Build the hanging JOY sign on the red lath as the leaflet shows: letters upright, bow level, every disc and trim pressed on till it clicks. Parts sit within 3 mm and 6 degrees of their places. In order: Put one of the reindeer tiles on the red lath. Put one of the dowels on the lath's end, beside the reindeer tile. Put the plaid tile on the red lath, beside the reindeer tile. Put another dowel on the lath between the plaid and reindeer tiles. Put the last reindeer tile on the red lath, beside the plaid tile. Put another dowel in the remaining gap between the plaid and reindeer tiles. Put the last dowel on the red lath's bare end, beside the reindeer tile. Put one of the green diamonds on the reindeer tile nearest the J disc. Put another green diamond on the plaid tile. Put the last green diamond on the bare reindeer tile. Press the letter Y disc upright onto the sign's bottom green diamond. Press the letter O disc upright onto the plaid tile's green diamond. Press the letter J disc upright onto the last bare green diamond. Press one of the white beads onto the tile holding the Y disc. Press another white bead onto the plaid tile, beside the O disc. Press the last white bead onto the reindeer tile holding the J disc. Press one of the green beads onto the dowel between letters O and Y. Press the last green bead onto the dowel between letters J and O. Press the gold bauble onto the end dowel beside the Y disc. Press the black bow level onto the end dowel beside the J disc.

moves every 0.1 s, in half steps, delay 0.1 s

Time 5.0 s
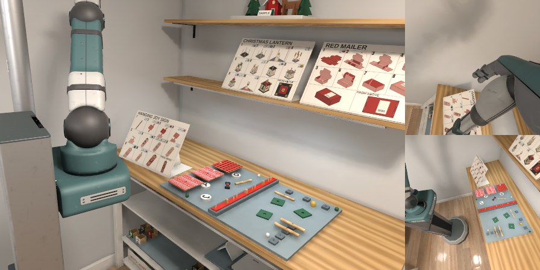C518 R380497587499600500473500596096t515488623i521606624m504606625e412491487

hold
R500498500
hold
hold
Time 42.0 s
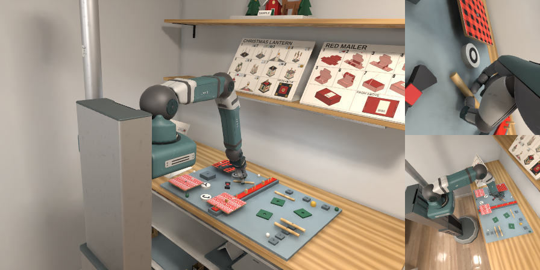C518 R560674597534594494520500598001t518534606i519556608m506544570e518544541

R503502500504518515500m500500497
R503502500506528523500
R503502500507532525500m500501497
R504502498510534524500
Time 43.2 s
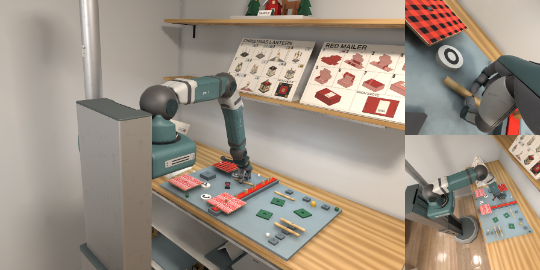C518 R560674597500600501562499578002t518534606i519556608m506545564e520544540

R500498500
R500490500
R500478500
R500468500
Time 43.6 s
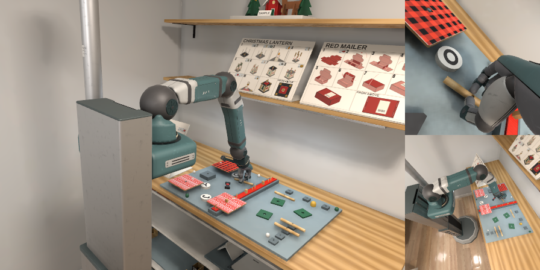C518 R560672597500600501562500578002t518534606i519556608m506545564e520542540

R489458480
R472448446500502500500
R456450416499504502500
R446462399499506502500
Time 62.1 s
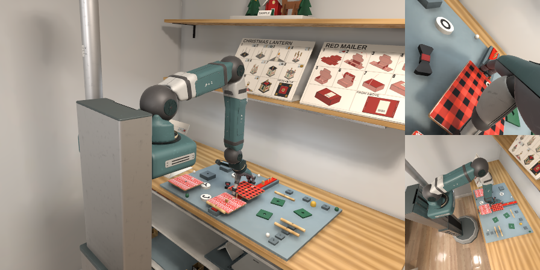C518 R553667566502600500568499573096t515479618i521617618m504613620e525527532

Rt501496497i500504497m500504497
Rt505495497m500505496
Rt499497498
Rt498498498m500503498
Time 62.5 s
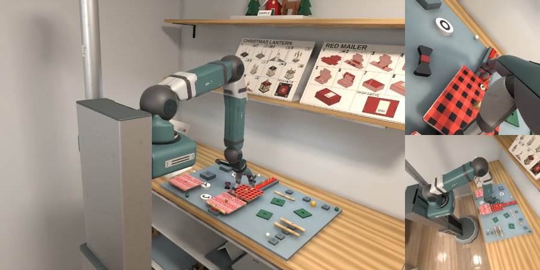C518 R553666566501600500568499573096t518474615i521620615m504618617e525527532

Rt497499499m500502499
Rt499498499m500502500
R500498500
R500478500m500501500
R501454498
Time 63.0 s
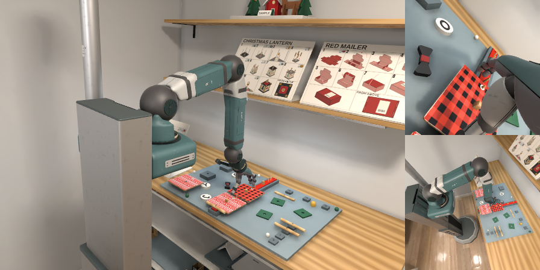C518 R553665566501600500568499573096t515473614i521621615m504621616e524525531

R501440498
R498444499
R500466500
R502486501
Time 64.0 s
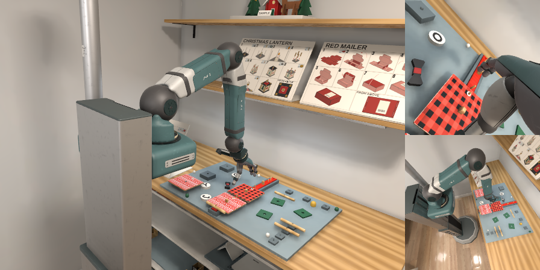C518 R553654566502600500568499573096t515474615i521620616m504616617e522516528

Rt498513507i496487507m502435462
Rt501510505m502460460
Rt500506503i499495502
Rm501497491
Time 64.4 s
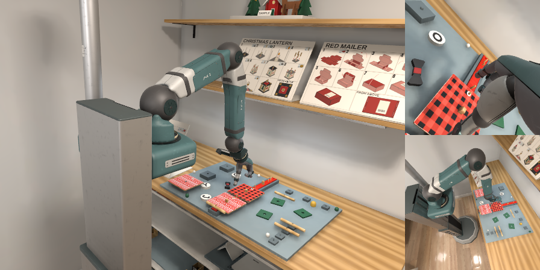C518 R553654566502600500568499573075t515486622i516607623m506545580e522516528

Rm500499496
R507498500t500507502i499494502
R541492497502512501500t500514502i499489502
R581486493504524505500t500513501i500488501
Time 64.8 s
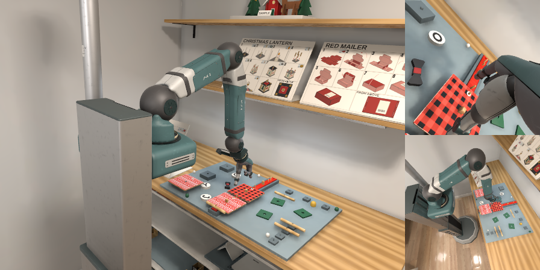C518 R554654566501600499569499573067t515491624i515602625m506544575e523515527

R606488491507530507500t500510500i500489497
R613496489508530506500i500490492
R610504489508528506500i501487482
R608510488508528506500t500500497i501489485
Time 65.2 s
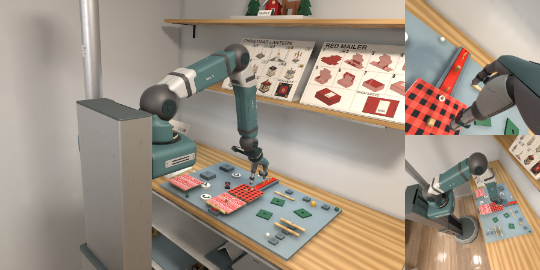C518 R575652564497600505582500557045t515504626i515585620m506543574e530519521

R610516486509526504500t500504493i501491491
R608524485508526503500t500510486i501490498
R597542487508522503500t500511484i501490500
R577554491507518500500t501510488i501495500
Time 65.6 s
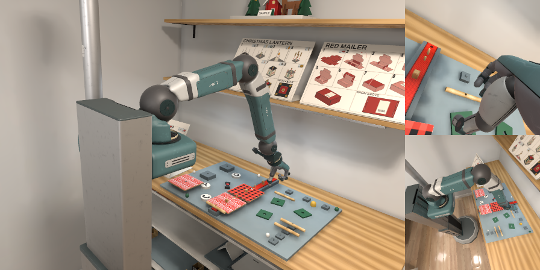C518 R597656563494599511592501540030t516512615i517571608m506543574e538531517

R546542493506510499500t501509494i500496500
Rt501510498i500498500
Rt500502499i500498499
Rt500503499i501494498m500500498
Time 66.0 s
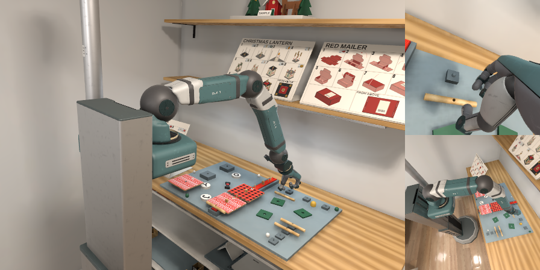C518 R605663562495599514594500534016t517524607i517566608m506543574e540538516

R501500498500500500500t500502500i500499500m501500500
Rt501503500m500500501
Ri500501500
R497512508t501504498i501496498m500500499
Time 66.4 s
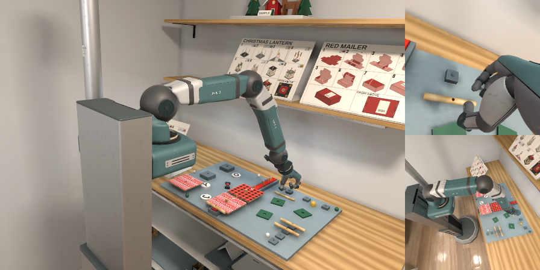C518 R605663562495599514594500534013t517526606i518565608m506543574e540538516

R493534520500496500500t500502500i500499500m500501500
R491546523i500502501
R495540514i499503501m500500501
R497530505
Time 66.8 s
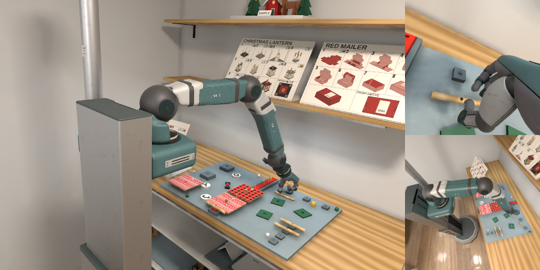C518 R604670565494599513593500536011t517528606i518565608m506544574e540545518

R497526500
R500520500
hold
hold
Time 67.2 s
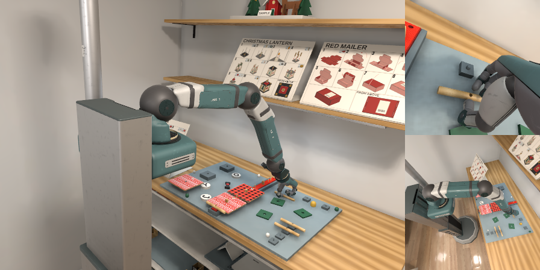C518 R604675565494599514593500536011t517528606i517565608m506543574e540550518

hold
R500500500
Rt500505500i500495500
hold
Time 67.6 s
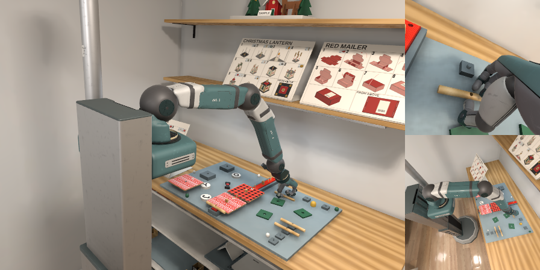C518 R604675565495599514593500536010t517529606i518565608m506543574e540550518

Ri500495500
Ri500495500
Rt500501500i500495500
Rt500498500i500499500
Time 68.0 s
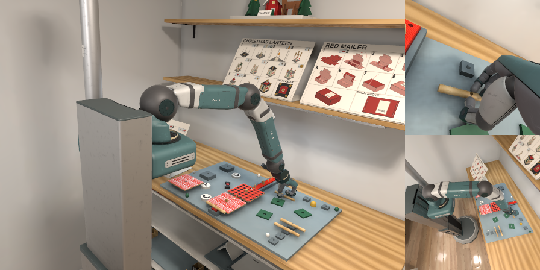C518 R604675565495599514593500536003t517533606i518559608m506543574e540550518

Rt500500499i500499499m500500499
Ri501498498m500500497
Rt501504499i501496498
Rt501503499m500500497
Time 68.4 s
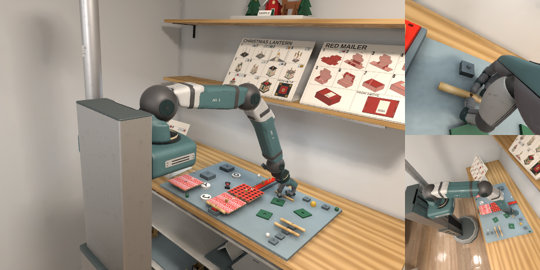C518 R604675565495599514593500536002t517533606i519557607m506543572e540550518

Rm500500497
Rt500503499i500497499m500500497
R499500502497494498500m500500497
R500500503491486496500m500500497
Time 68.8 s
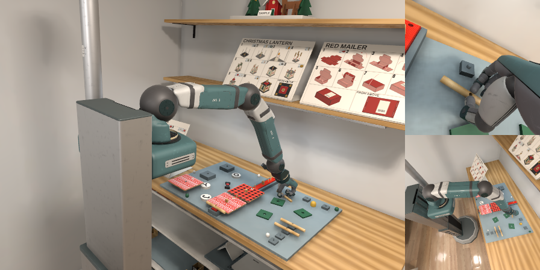C518 R604675565495599513593500537001t518534606i519557607m506543568e540550518

R499500504486478492500i501496499m500500497
R500500503484476491500
R499500502487480494500
Rm500501499
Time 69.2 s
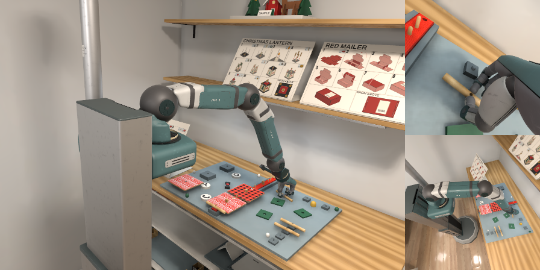C518 R604675565499600503586500551001t518534606i519556608m506543565e539550519

hold
hold
R500500500493490495500
R499498502489480492500
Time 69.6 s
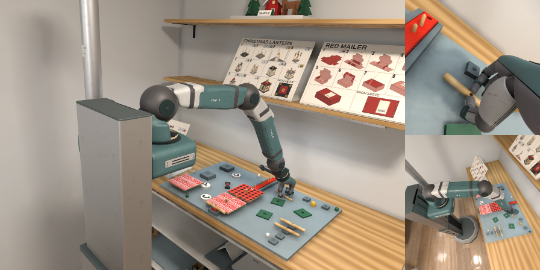C518 R604674565500600501584500554001t518534606i519556608m506544565e539550519

R499492502492484494500
R500482500497494498500
R498468499
R491456496
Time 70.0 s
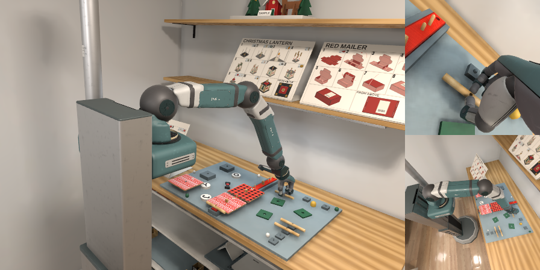C518 R604671565503600497580500560001t518534606i519556608m506544565e539546519

R455446488500498500500
R414446476500494500500
R385456469499492502500
R378472466499492502500
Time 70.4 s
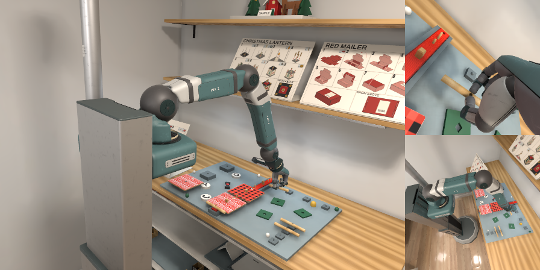C518 R589661561504600497578499562001t518534606i519556608m506544565e535529520

R376484465499490502500
R373492465499490502500
R370498466499488502500
R374504468499488502500
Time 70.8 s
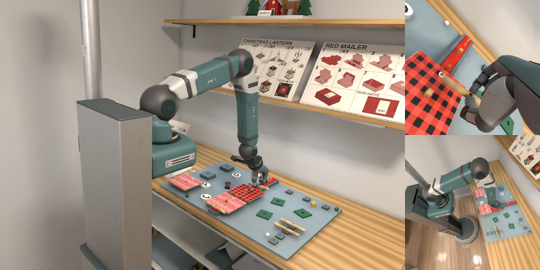C518 R563658554504600497574499568001t518534606i519556608m506544565e529519522

R393518472499488502500
R419530480499490502500
R454524490
R482510497
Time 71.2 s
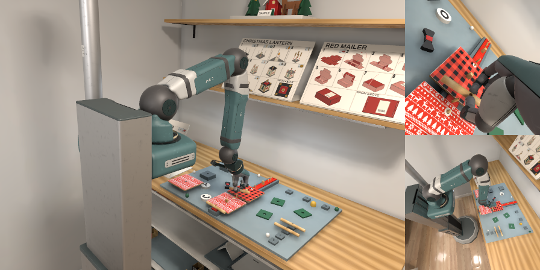C518 R546662549504600496569500572001t518534606i519556608m506544565e527521527

hold
hold
R500498503498508510500
R502498501496514519500
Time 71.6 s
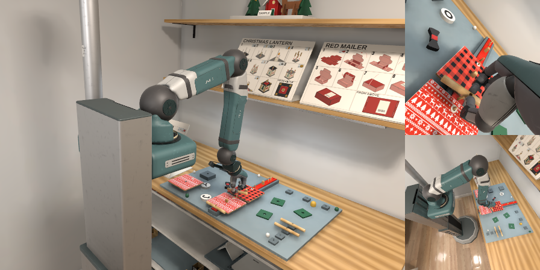C518 R546662549501600496570502571001t518534606i519556608m506544565e527521527

R502498501494518523500
R502498501492516521500
R502498501495510514500
R500498500498504506500
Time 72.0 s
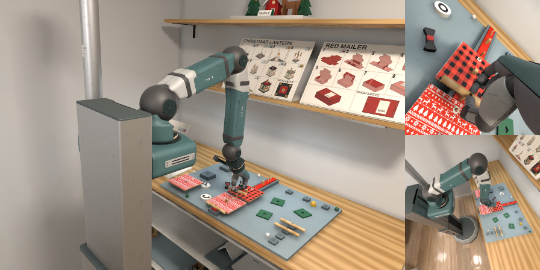C518 R545662549487599493576515563001t518534606i519556608m506544565e526518526

hold
hold
R501504498503500495500
R501506498506498492500
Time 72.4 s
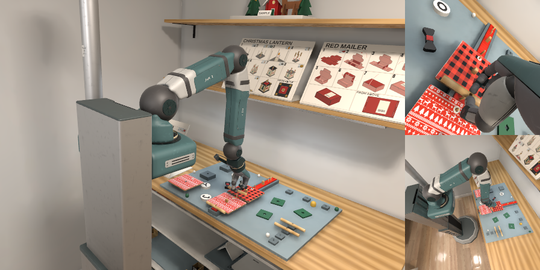C518 R546662549487599493577514563001t518534606i519556608m506544565e526518526

R500504497505498493500t499503499i500496497
hold
R498504499
R500510500
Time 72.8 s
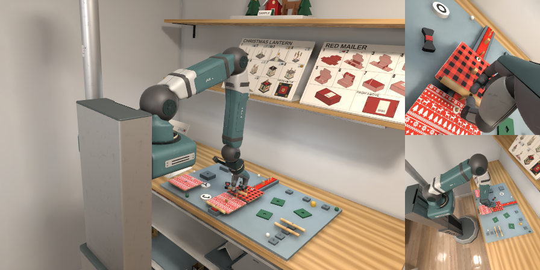C518 R546663549490599495576511564001t517534606i519556608m506544565e527520526

R500512500
R500512500
R500514500
R500514500
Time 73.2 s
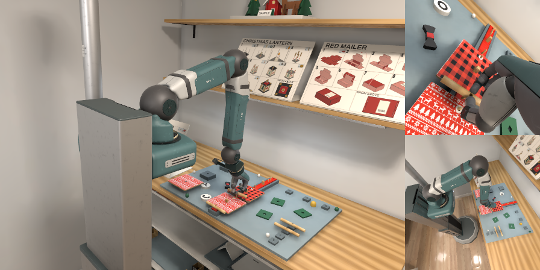C518 R546666549490599495576511564001t517534606i519556608m506544565e527522527

R501514498
R501512498
R500508500
R500504500
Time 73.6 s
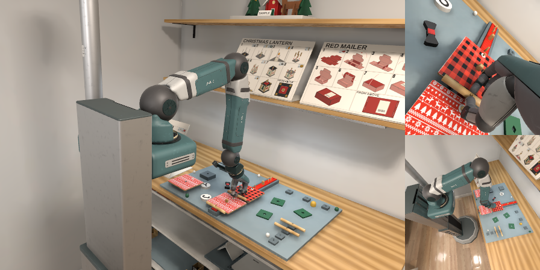C518 R546668549490599495576511564001t517534606i519556608m506544565e528525527

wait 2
Rt500502499i500497498
Rt500501500i500499500
Rt500499500i500501500
Rt500496501i500503500
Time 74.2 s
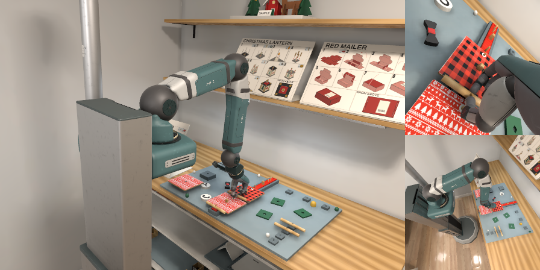C518 R546668549490599495576511564001t517534606i518557608m506544565e528525527

Rt500495500i500504499
hold
hold
hold
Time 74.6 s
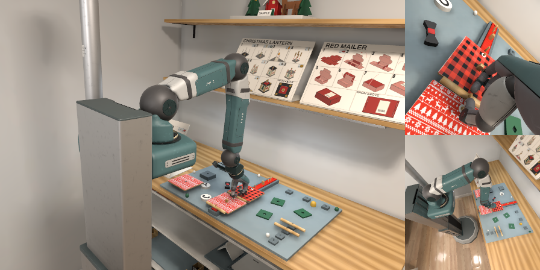C518 R546668549490599495576511564007t517530606i518561607m506544565e528525527

Rt500498501
hold
Rt500498501
hold
Rt500498501
R500496500
R498474499
R500448500i499502500
R500432500t500502500m500499505
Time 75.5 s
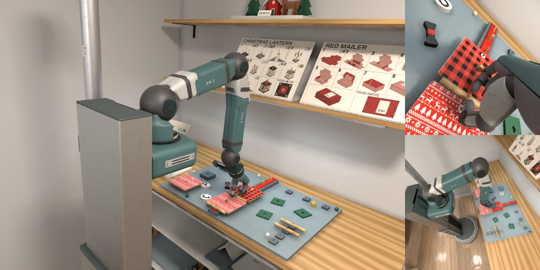C518 R546665549490599495576511564010t517528607i518561607m506544565e527520526

R501436498t501503500m500500506
R500460500m500500506
R500486500m500500505
hold
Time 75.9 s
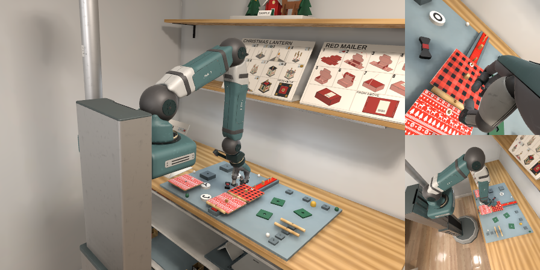C518 R546654549490599495576510564008t517530607i518563607m506544571e524511524

hold
Rt500499501i500503502m500500501
Rt500487511i498518508m499502509
Rt500463515i497536508m498525534
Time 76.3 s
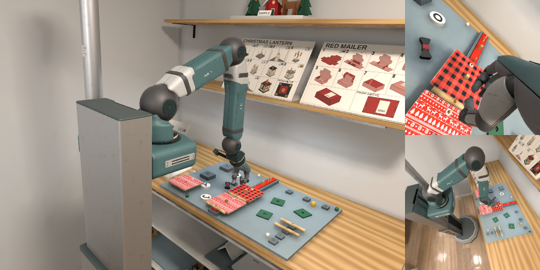C518 R546654549490599495576511564009t518530608i518565609m506543574e524511524

Rt498445504i502551501m497565539
Rt496451492i503544494m499580523
R500498500t497468486i505527492m500558502
Rt499486490i503514494m501527494
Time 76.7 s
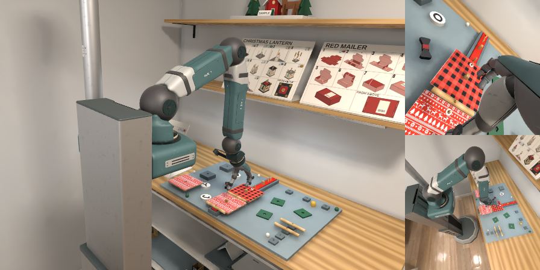C518 R546654549490599495576511564096t515473615i518620612m504613615e524511524

Rt501495495m500511495
Rt501498497i501503498
R482496512500494500500t500505505i501494505m500496504
R447488534499482502500t500505505m500495505
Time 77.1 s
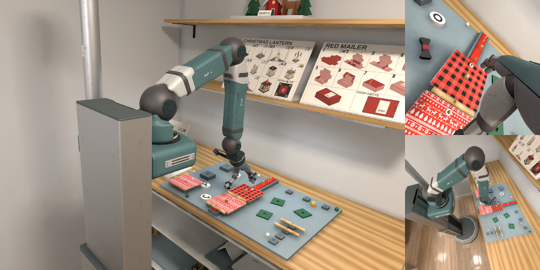C518 R545654549490599495576511564096t515464607i521629608m504630609e523511524

R417484552496474502500m500494504
R406488561496470502500t500504502i500495503m500495503
R403496562496468502500
R403498562495468504500i500498502m500498502
